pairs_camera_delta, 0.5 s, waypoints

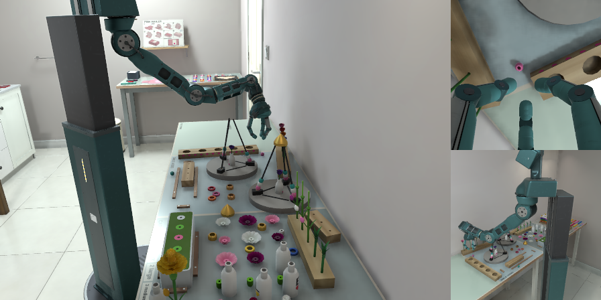R 160 -68 1592, 3 93 36, -62 -27 74, 28, tips 0 -23 152, 19 11 152, -20 11 153. Base. Camera 620, -3 -93 -36

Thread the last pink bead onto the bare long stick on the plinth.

position x=+7 y=+82 z=+21 rotation rx=+0.0 ry=+0.0 rz=-0.1 grip=+1 thumb thumb_x=+0 thumb_y=+0 thumb_z=+0 index index_x=+0 index_y=+0 index_z=+0 middle middle_x=+0 middle_y=+0 middle_z=+0 | base forward=+0 left=+0 turn_left=+0.0
